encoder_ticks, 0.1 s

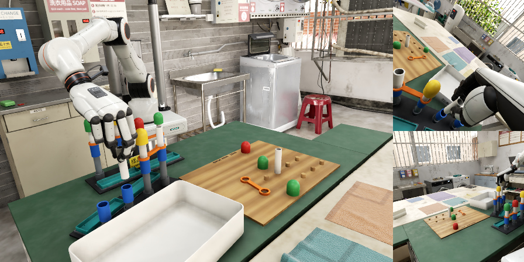R joints 36 37 66 20 72 -95, 718 -297 1020, 5 4 -100, 91 41 6, 12, tips 22 47 177, 34 81 178, 9 80 179, -15 60 80, -31 59 72. Torso joints 478. Base. Camera 1417 -451 1317, -82 46 -34, 50 86 -6
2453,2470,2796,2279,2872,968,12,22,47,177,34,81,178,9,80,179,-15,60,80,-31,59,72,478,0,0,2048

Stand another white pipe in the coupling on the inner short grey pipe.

2453,2473,2803,2283,2860,966,0,22,56,174,33,76,177,9,74,176,-15,61,79,-30,59,73,478,0,0,2048
